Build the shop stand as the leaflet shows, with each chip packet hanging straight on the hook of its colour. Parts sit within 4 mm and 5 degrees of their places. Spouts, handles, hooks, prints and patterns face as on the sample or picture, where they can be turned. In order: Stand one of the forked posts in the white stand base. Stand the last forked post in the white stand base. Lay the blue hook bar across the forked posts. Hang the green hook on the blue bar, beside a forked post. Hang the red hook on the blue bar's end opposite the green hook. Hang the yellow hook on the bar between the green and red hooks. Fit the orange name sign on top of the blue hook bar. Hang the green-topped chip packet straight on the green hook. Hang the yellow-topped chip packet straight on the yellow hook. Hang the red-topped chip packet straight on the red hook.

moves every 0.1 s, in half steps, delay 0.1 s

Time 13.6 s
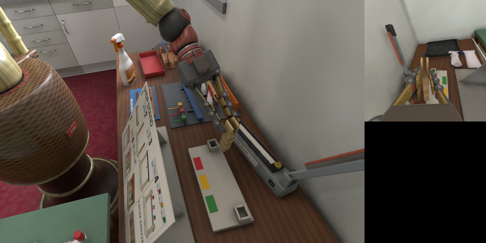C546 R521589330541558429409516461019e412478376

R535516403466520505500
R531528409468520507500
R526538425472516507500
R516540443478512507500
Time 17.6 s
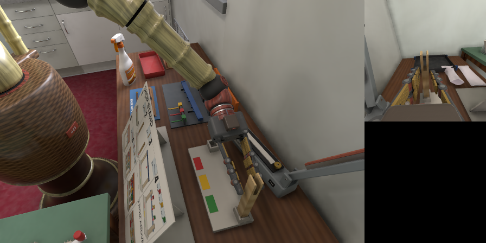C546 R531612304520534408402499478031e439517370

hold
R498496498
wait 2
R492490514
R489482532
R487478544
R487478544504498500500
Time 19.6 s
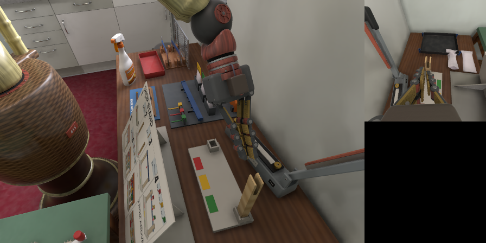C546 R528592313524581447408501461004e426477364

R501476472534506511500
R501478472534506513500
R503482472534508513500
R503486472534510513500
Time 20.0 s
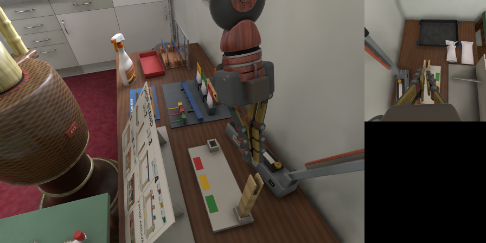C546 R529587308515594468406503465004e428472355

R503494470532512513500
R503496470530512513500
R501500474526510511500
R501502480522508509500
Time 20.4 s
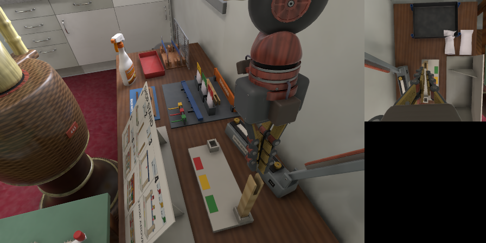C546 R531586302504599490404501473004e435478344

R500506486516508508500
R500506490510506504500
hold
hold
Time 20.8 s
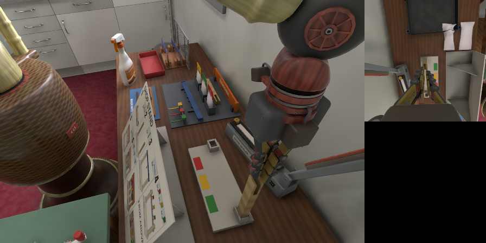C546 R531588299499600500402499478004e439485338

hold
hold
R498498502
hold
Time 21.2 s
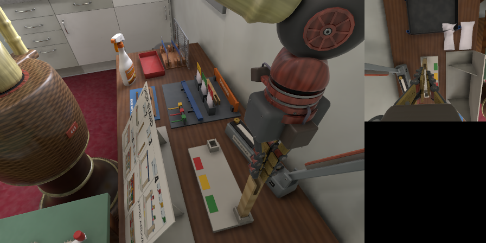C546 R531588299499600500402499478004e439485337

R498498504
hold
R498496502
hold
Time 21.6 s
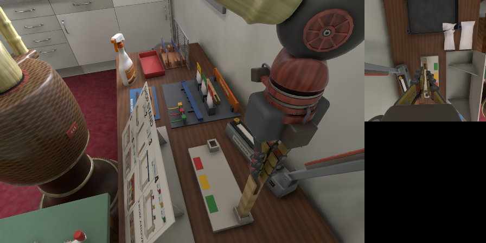C546 R531588300499600500402499478004e439485338

hold
R498504502
R498510502
R498514502
R498512500
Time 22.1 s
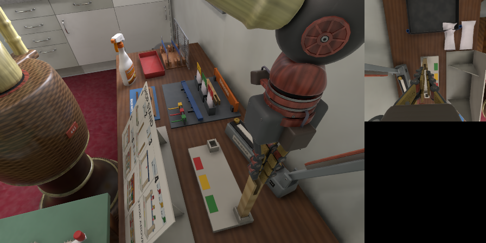C546 R532590300499600500402499478004e439486337

R498514502
R498514502
R498512502
R498516502500500502500
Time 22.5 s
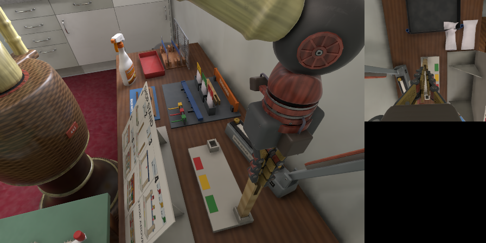C546 R532593300500600500402500478004e440487337

R498524502
R498528502
R496528502
R496526502
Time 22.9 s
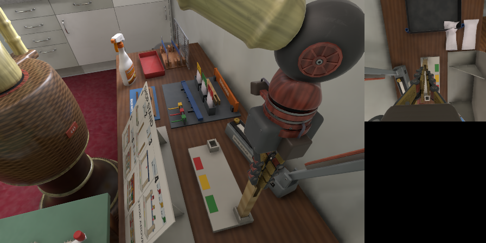C546 R532595300499600500402499478004e441490337

R494524502
R494524502
R494522504
hold
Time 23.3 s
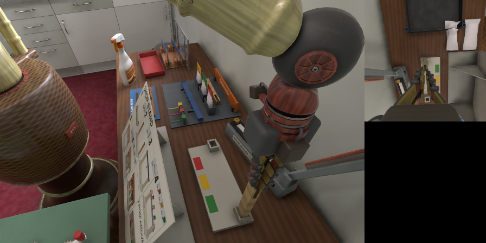C546 R532597300499600500402499478004e442491337

hold
R494506504
R494490504
R496478502
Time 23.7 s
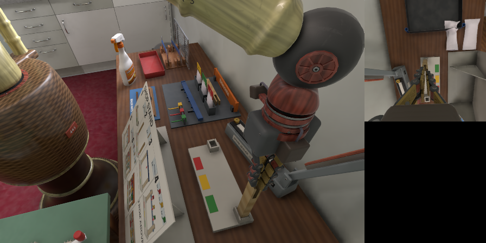C546 R532597300498600500402498478004e442491337

R496470502
R494472502
hold
hold
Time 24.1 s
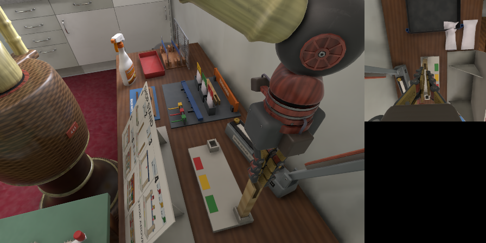C546 R532593300499600500402499478004e440488337

hold
R505498522500500498523
R507500548502500498500
R510506578504500498500
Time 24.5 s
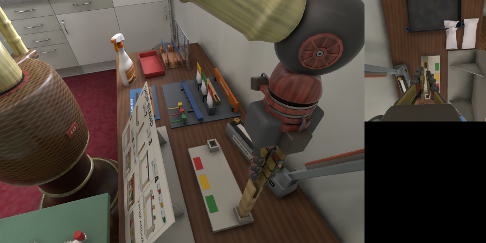C546 R533594303499600500402499478004e440488338

R513512596504502498500
R515516606506502498500
R515514608508502498500
R513512610508502498500
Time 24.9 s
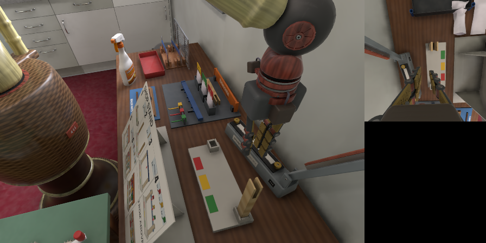C546 R536597322500600504402501479027e442486346

R511512610508500496500
R507510610510500498500
R505510608510500498500
R507508608510500500500
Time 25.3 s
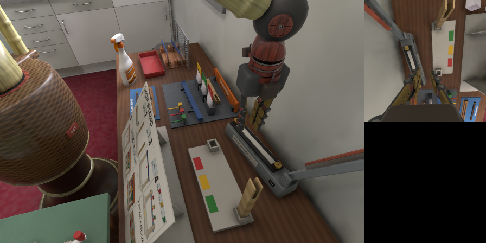C546 R539600345502600509402504480027e443485355

R505508610510500500500
R501510610510500500500
R497510608510500500500
R495510608510500502500
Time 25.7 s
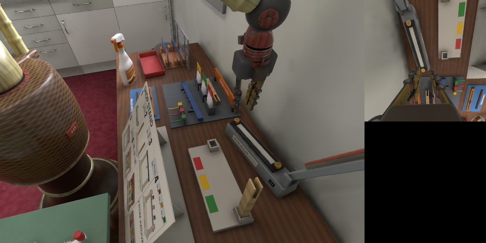C546 R540603369502599515402505480027e444486365

R495510606510500502500
R491514606510500502500
R487518606510500502500
R485524604510500504500
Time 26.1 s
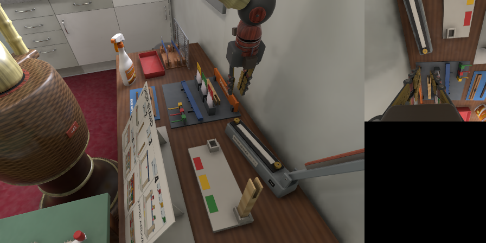C546 R539606392500598521402505480027e445487374

R483526603510498504500
R479532601510498504500
R475538599510500504500
R471546593508500506500
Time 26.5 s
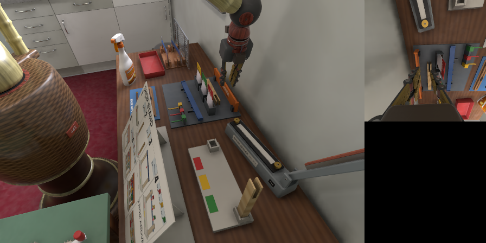C546 R535613414497596527402503480027e447491383

R473548585508500506500
R472550571508500504500
R476546557506500504500
R481534537
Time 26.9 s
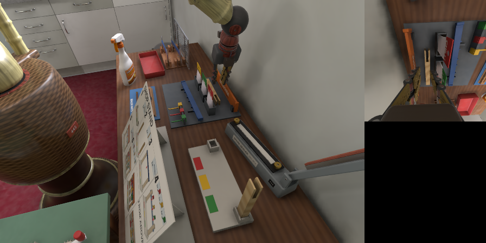C546 R530624431493595532402500480027e448498391

R489522522
R492508508
hold
R498496498502500500500
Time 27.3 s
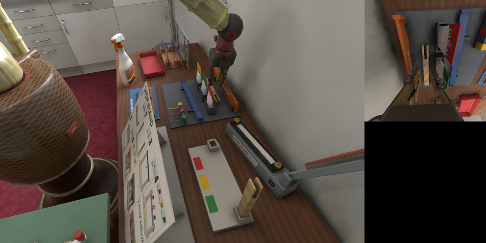C546 R528629435492594532402499480027e449502394

R498496498
hold
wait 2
Re500518502
R496494496
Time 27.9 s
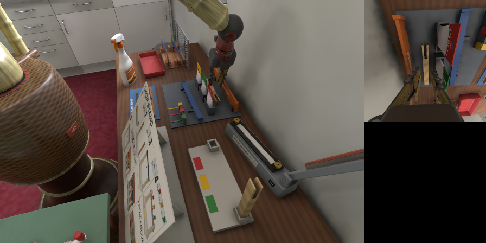C546 R528629435492594533402499480027e449502394

hold
hold
hold
R498512496
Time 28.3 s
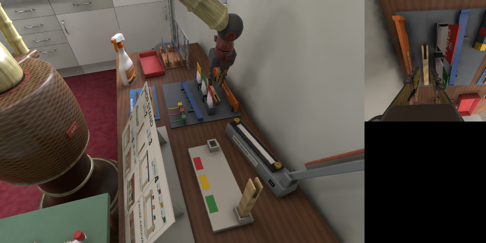C546 R528628435492594533402499480027e448502394

R498526496
R496532496
R498524496
R498518498
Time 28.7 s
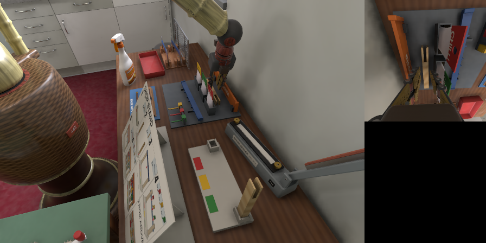C546 R528633434492594533402499480027e450506394

R498518498
R498520498
R498520498
R498518498
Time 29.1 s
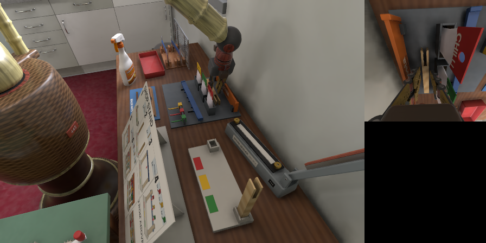C546 R528638434492594533402499480027e450509394

R496516498
hold
R498498500
R498496500500500500473
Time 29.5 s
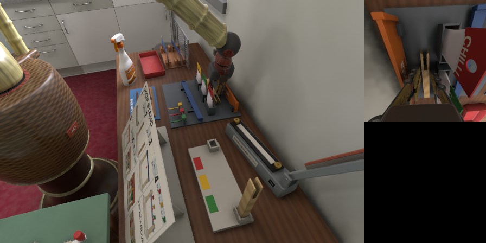C546 R528642434492594533402499480027e451512394

hold
hold
hold
hold
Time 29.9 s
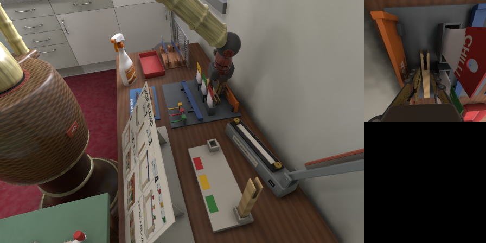C546 R528642434492594533402499480027e451512394

hold
hold
hold
hold
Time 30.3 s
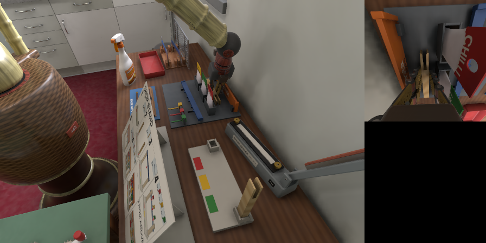C546 R528642434492594533402499480019e451512394

hold
hold
hold
R498476498
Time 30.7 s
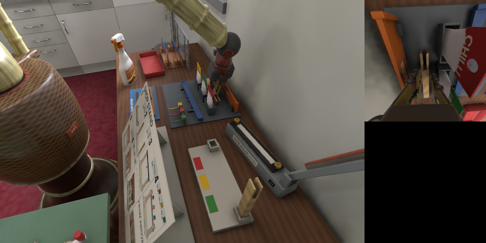C546 R528642434492594533402499480019e451512394

R498456498
R498442498
R496442496498500498500
R500436492494498492500
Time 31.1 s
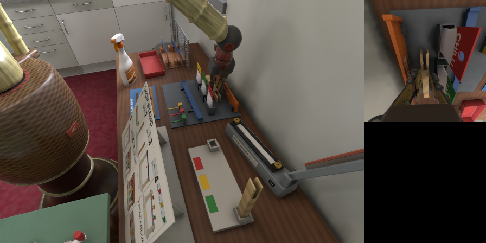C546 R528636434492594533402499480019e450507394

R504430486488494486500
R505428476481492481500
R509432466477492477500
R511436458473492477500
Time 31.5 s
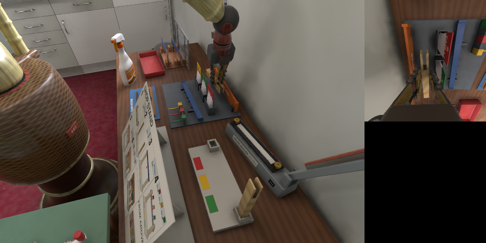C546 R529623431500597525403507476019e444493395

R513442452471494477500
R514444448469496477500
R510448446467496479500
R510448444467496479500
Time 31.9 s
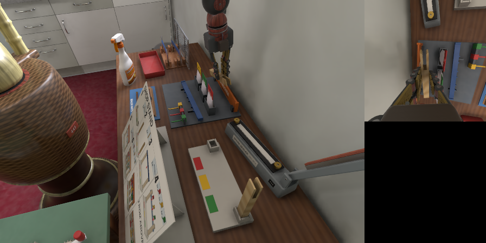C546 R532611422516598506406518470019e437481396

R510450440467498481500
R508454436465500483500
R506458434463502483500
R504460432464504485500
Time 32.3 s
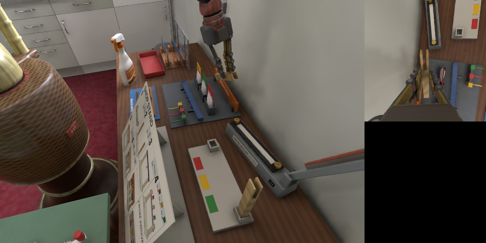C546 R534601409529594484410522463019e431474396

R500462430464506487500
R496466426464506489500
R492472426464508489500
R486478424462510491500
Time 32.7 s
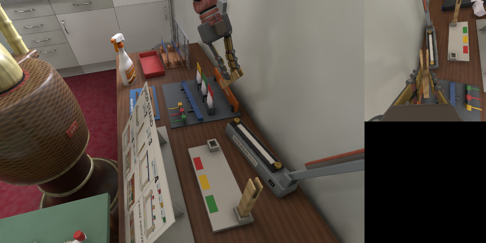C546 R534594395537584461411521460019e427473397

R480486427462512493500
R474496429462512495500
R466506431464514497500
R460514435464514499500
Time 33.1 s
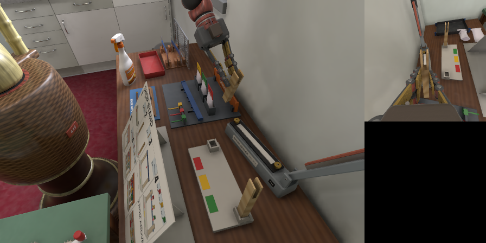C546 R531591380537569438409515462019e427477398

R456522439464516499500
R456532445464516501500
R457540451466518501500
R463542463470516503500
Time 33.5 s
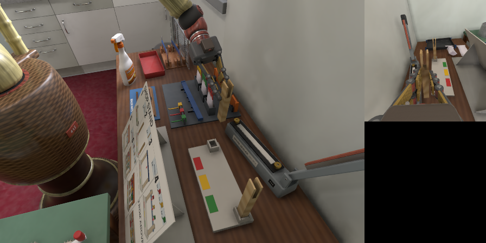C546 R523596368530551419405506469019e431487400

R473538473474512503500
R481532483482508503500
R488526490490506500500
R494512496
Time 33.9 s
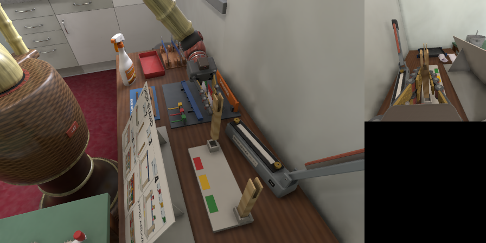C546 R517605362521536409403499477019e437501403

R496502496498500500500
Re500520500
hold
hold
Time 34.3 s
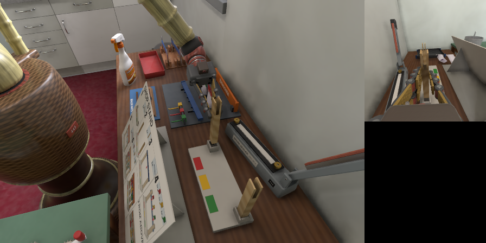C546 R517607362520534408402499478019e437504403

hold
hold
R498496500
R500496500
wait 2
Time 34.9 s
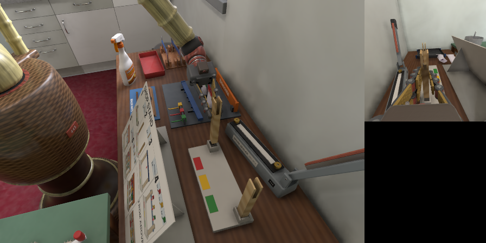C546 R517607362520534408402499478019e437504403

hold
R496506500
R496516502
R498520502
R500516500502500500500
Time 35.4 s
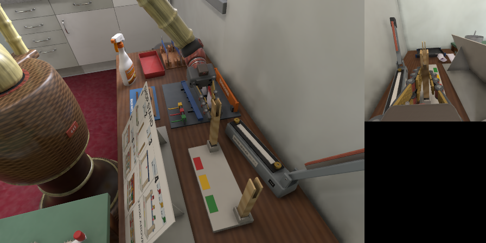C546 R517610362520534408402499478019e438506403

R498514498
R496516498
R498524498
R498532498
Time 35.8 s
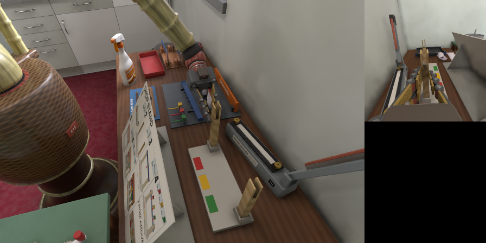C546 R517612362520533408402499479019e439509404

R498538498
R498536496
R498526496
hold
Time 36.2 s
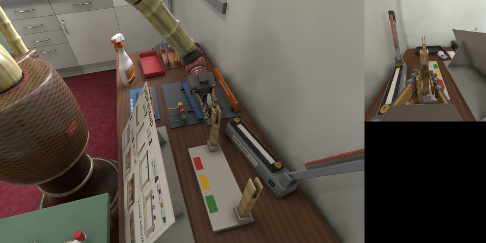C546 R517617362519533407402498479019e440514404

R496506496
R496500496
R496498498
R496498498
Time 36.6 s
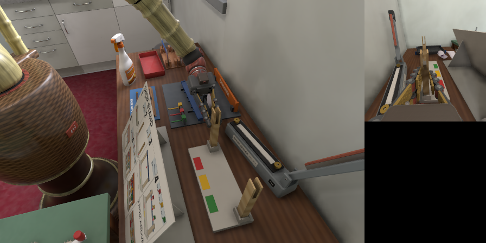C546 R517617362520533408402498479019e440513404

hold
hold
R496498498502500498512
hold
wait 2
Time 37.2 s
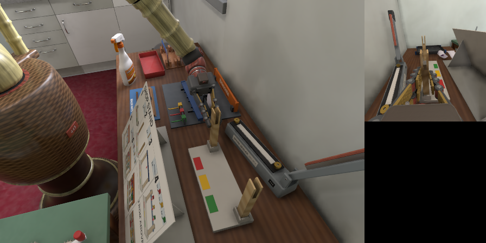C546 R517617362520533408402499479019e440513404

hold
hold
hold
hold
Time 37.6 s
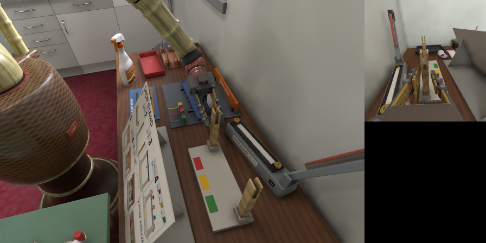C546 R517617362520534408402499479031e440513404

hold
hold
R495488520
R489480544
R482474571500496500500
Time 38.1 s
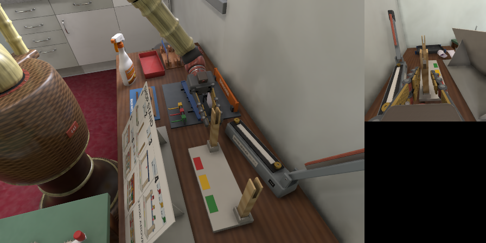C546 R516616365520534408402499479031e439512405

R475478585500492500507
R467488597504490500500
R463500601510490502500
R463506603512494502500
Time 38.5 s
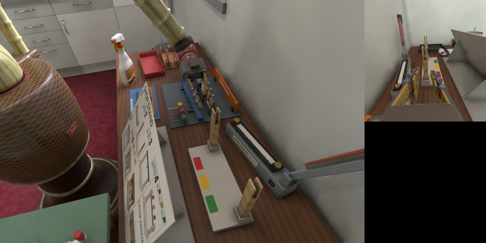C546 R511614384525536410404500473032e434508414

R463512603514500502500
R467518603512502502500
R473524603510504504500
R475532601508506504500
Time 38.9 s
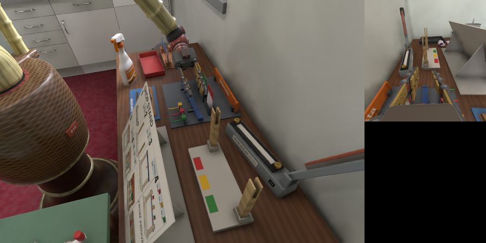C546 R504617405526543414404501472038e428508424

R481536599506506504500
R485540585504504502500
R490538568502504500500
R493532544500502500500
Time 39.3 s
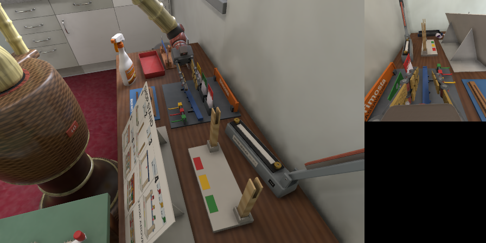C546 R501625425522546414403500475038e427518435

R497524526
R498510510502498500500
hold
hold
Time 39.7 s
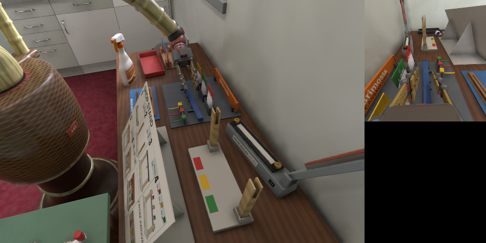C546 R500630431521546414403499475038e427526439

hold
R496518498500498500500
R496536498
R496546496
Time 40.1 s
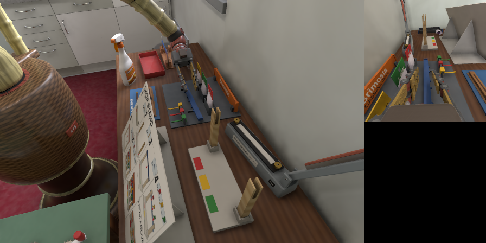C546 R500632431522547414403499475038e427526439

R500538498500498500500
R498534498
R496526498
R496514498
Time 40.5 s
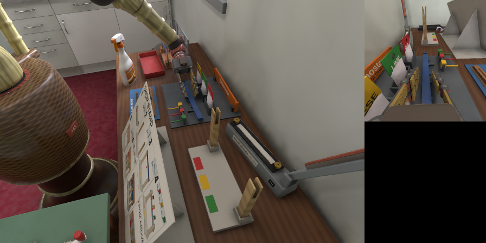C546 R500641430522546414403499474038e427534440

hold
hold
R498496498502500500462
hold
